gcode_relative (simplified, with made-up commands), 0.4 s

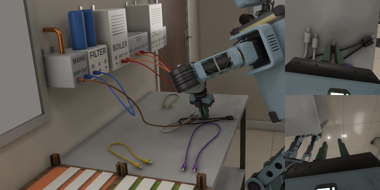R 370 -340 230, 0 1 -100, 44 -90 -1, 35. L 321 213 23, 3 -34 -94, -100 -8 -1, 14. Base. Camera -552 1588 613, 66 -70 -28, -74 -67 -7

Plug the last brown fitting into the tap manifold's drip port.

T2 G91 G1 X7.2 Y-15.6 Z86.3 A0.0 B0.0 C0.0 S0.0
